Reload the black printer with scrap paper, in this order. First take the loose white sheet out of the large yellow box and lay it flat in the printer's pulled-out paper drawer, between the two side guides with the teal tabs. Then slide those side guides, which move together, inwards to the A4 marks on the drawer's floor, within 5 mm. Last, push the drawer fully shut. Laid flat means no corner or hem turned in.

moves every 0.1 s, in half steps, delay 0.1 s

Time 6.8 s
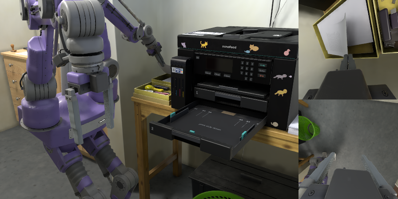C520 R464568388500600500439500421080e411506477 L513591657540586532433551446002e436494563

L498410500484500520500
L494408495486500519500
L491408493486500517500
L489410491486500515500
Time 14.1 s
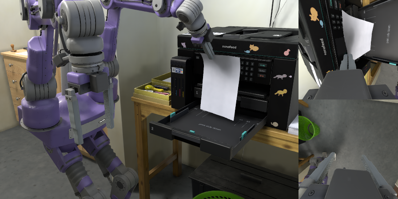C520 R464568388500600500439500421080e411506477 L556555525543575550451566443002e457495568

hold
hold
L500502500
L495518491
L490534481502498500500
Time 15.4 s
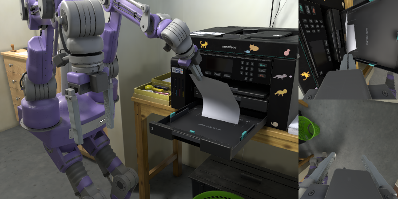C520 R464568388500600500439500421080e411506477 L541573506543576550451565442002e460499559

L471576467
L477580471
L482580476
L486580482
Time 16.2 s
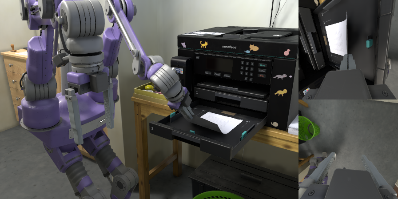C520 R464568388500600500439500421080e411506477 L532610495542576550450565442002e467510541

L500544502
L502534502
L502518500
hold
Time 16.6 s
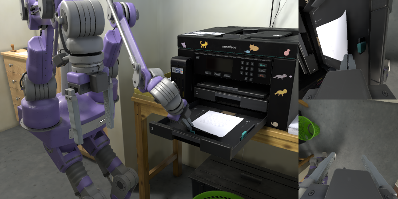C520 R464568388500600500439500421080e411506477 L532619495542576549450565442002e468513538

L500500500
hold
L500500500500500500514
hold
hold
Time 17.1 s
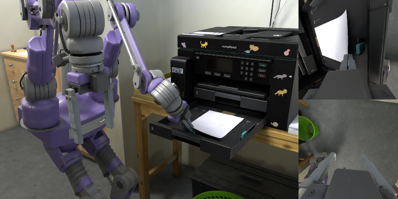C520 R464568388500600500439500421080e411506477 L532619495542576549450565442003e468513538

hold
hold
L498496498
L496492496
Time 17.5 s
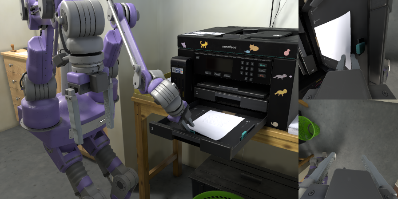C520 R464568388500600500439500421080e411506477 L532619495542576549450565442016e468513538

L489482487
L484470482498500500503
L479464486498500502500
L479464494496500504510
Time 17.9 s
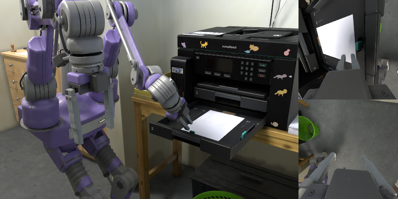C520 R464568388500600500439500421080e411506477 L529612492541577549450564442019e466511540

L479468512489498511500
L479474530480498516510
L477474544476498520500
L475472552474498521511
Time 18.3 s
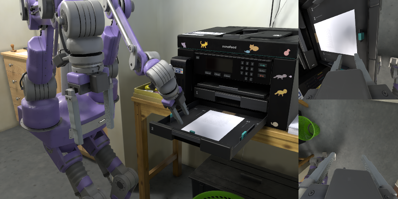C520 R464568388500600500439500421080e411506477 L525607496534585540445553435036e463505548

L476476554471500523500
L480484556471500523503
L484496561473498523500
L486508563474498521500
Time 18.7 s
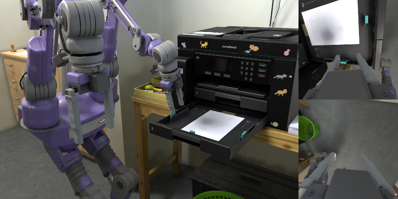C520 R464568388500600500439500421080e411506477 L520602509517596521439527426050e455495566

L490518561476500520500
L494522556480500518500
L498518542485500513500
L499512528489500509503
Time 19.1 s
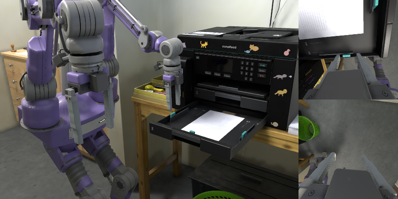C520 R464568388500600500439500421080e411506477 L518606522503600504437505423050e449492576

L499506514
hold
hold
hold
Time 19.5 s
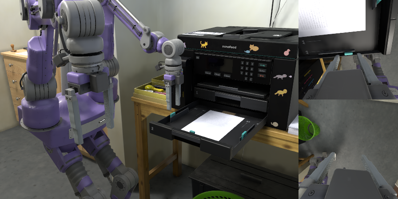C520 R464568388500600500439500421080e411506477 L518607524500600500437500423053e448492577

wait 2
L500512500500500500496
L500526500500500500492
L500532500
L500532500500500500495
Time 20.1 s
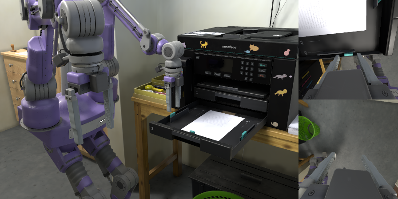C520 R464568388500600500439500421080e411506477 L517611524500600500437500423045e451493575

L500528500
L500522500
hold
L500502500
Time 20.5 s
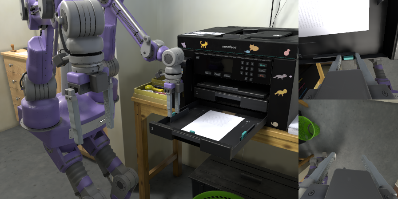C520 R464568388500600500439500421080e411506477 L517617524500600500437500423042e453494573

L500500500500500500460
L500500500500500500460
L502500500500500500470
hold
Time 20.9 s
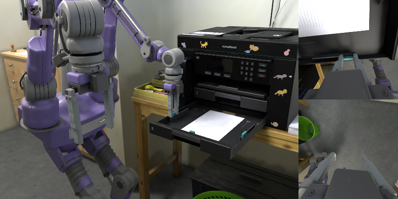C520 R464568388500600500439500421080e411506477 L517617524500600500437500423029e453494573

hold
L509500493
L518500486
L522500482
L522500484
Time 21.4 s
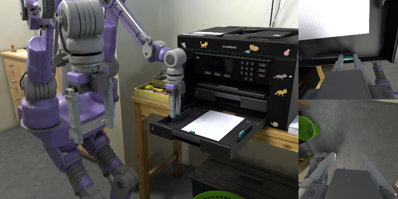C520 R464568388500600500439500421080e411506477 L520617522500600500437500423029e456494571

L522500484
L522500484
L522500484
L518500486
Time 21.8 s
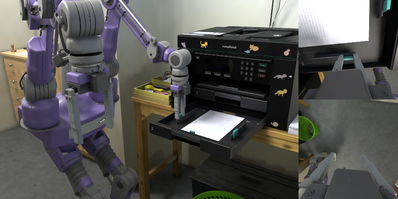C520 R464568388500600500439500421080e411506477 L524617518500600500437500423029e458495569

L511500493
hold
hold
L500500500500500500517
hold
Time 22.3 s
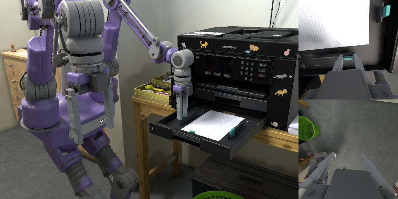C520 R464568388500600500439500421080e411506477 L526617517500600500437500423029e460496567

hold
hold
L500498500
L500480500
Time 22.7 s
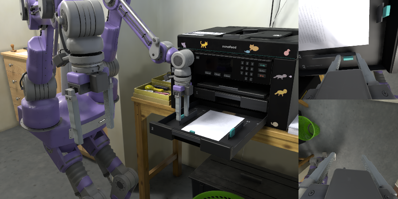C520 R464568388500600500439500421080e411506477 L526616517500600500437500423046e460496567

L498460496502500500491
L486454478507500495500
L472458455511500489482
L463474432518500486500
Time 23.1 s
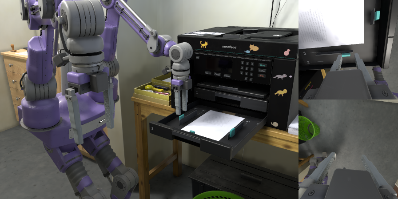C520 R464568388500600500439500421080e411506477 L523607512504600505437507423023e456495570

L456492419522500482485
L452500415524500480500
L450500415524500480492
L452506415524500480500
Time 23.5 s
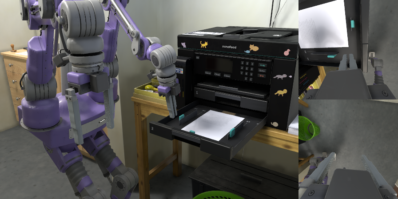C520 R464568388500600500439500421080e411506477 L513606493519596523439530426000e458498559

L458516421524500480500
L468530436522500482500
L480540456520500486500
L495544485513500489500
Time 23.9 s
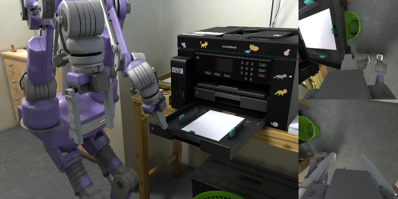C520 R464568388500600500439500421080e411506477 L506612479531587539445550433000e460508540

L509542511507500495500
L520528524504500496500
L525512531504500496500
L527504533504500496500
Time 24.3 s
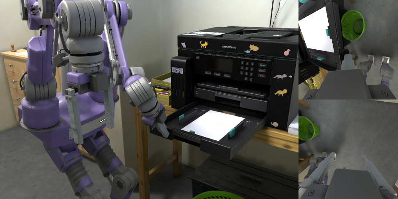C520 R464568388500600500439500421080e411506477 L508618482535584543447555435000e461511537

L532500539504500498500
L543500553504500496500
L552500564507500495500
L559500572509500493500
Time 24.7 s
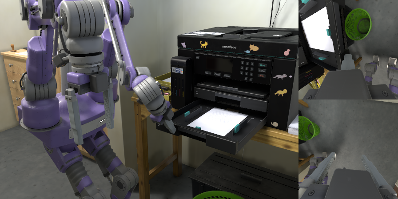C520 R464568388500600500439500421080e411506477 L516618492537581545449559437000e463510540

L565500577509500493500
L564498579509500493500
L564498579509500493500
L564498579511500493500
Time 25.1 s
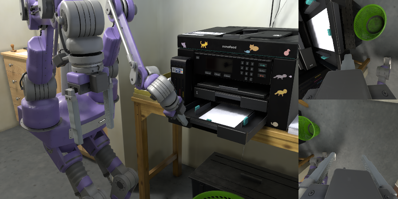C520 R464568388500600500439500421080e411506477 L532618511542575551452566442000e467507546

L565498577511500491500
L565498577509500491500
L565498577509500493500
L563498577509500493500
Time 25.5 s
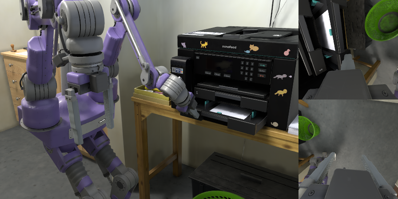C520 R464568388500600500439500421080e411506477 L546618528546569556456572447000e471507549

L559498570509500493500
L548500557507500495500
L538500544504500496500
L529500535
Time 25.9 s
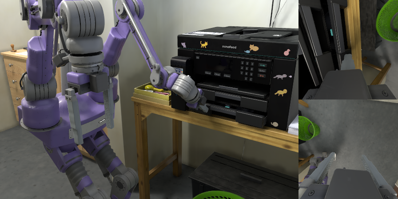C520 R464568388500600500439500421080e411506477 L556618540548565559458576450000e475508552

L523498529502500498500
L516498520
L511500513
L509500511
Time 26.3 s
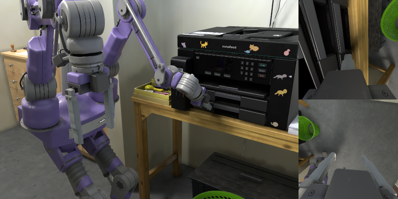C520 R464568388500600500439500421080e411506477 L561618546549564559459577451000e477508553

L509500511
hold
hold
hold
L491492489500500500510
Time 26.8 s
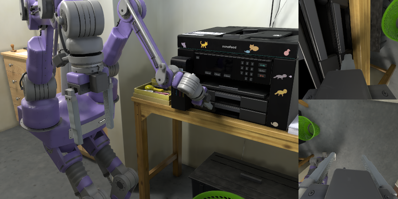C520 R464568388500600500439500421080e411506477 L562618547549564559459577451000e477508554

L477482471498500502522
L458470454496500504500
L448460440495500506539
L442450438491500507500
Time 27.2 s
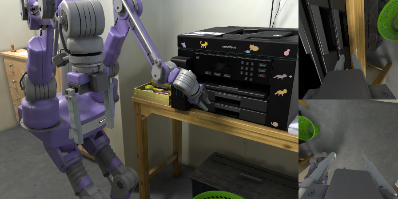C520 R464568388500600500439500421080e411506477 L555613540547567558458575449029e473506554

L442444440485500511535
L445444448485500513500
L452450457489500511517
L465462466491500507500
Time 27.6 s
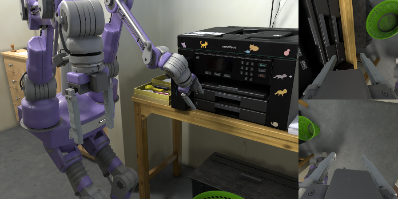C520 R464568388500600500439500421080e411506477 L542600526541576550451565442080e461498561

L478476478493500505500
L489488489
hold
hold
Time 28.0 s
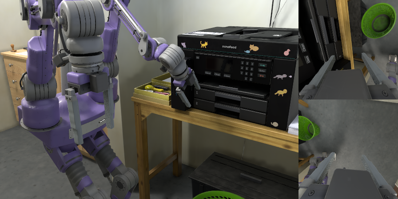C520 R464568388500600500439500421080e411506477 L538596523539579548450562440080e459497563

hold
hold
hold
hold
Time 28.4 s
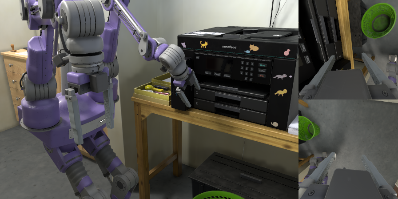C520 R464568388500600500439500421080e411506477 L539596523539578548450562440080e459497563

hold
hold
hold
hold
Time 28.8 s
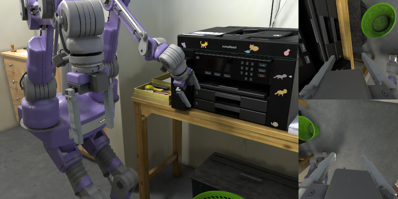C520 R464568388500600500439500421080e411506477 L539596523539578548450562440080e459497563

done
